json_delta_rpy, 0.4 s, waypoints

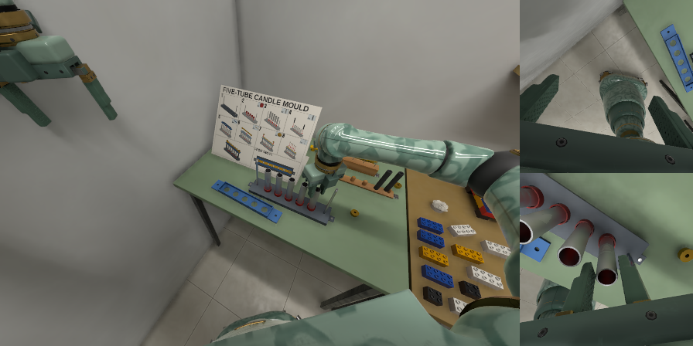R 431 -268 916, -1 -2 -100, 10 -99 2, 30. L 523 272 1201, 0 1 -100, 0 -100 -1, 110. Base. Camera 141 -16 1378, 66 -14 -74, -21 -98 0

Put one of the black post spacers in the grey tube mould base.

{"right": {"position": {"x": 1.2, "y": -1.1, "z": 14.0}, "rotation": {"roll": 0.0, "pitch": 0.1, "yaw": 0.0}}, "left": {"position": {"x": 0.1, "y": -0.1, "z": -0.2}}, "base": {"forward": -0.1, "left": 0.0, "turn_left": 0.0}}
